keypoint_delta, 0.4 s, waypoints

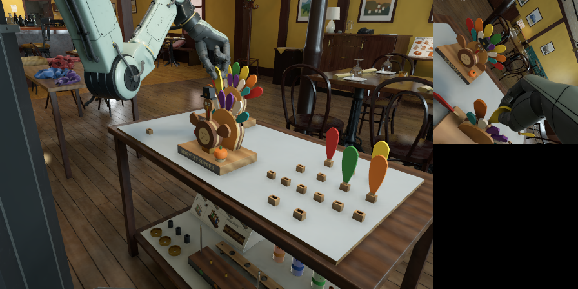R 3 149 977, 24 93 -27, 77 -1 64, 1, tips 20 45 149, 30 66 150, 9 64 150, -13 52 68. Base. Camera 420, 0 38 93, 100 -1 0

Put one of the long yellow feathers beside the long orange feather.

R502507501503499499495500494t501519493i498492497m498488493r500500500 B500500500
